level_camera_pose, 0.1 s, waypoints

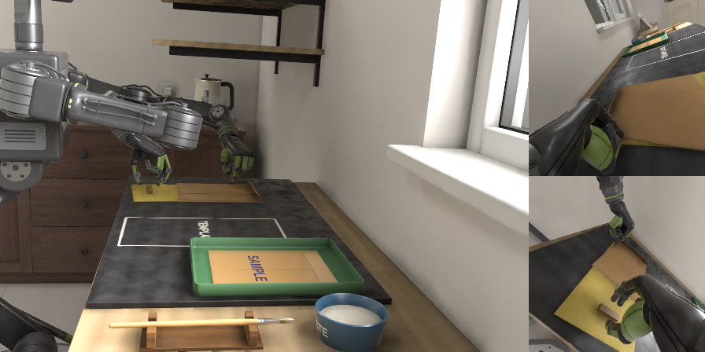R -286 364 1461, 0 100 -1, 97 0 26, 32, tips 15 23 124, 24 70 125, 6 70 125, -10 40 66, -21 39 60. L -71 384 1600, -4 96 -28, -67 18 72, 0, tips 21 -44 80, 17 -47 124, 6 -44 74, -10 -40 66, -22 -39 60. Base. Camera 413, 1 22 97, 100 -6 0
R428591615500600499597500526032t500500500i500500500m500500500r500500500l500500500 L482596650496596472433518572000t500500500i500500500m500500500r500500500l500500500 B500500500

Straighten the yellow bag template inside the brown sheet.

R429596615500600499597500526033r500500501l500500499 L482598650495596472432517572000t501500500i500498501m500500501l500501501
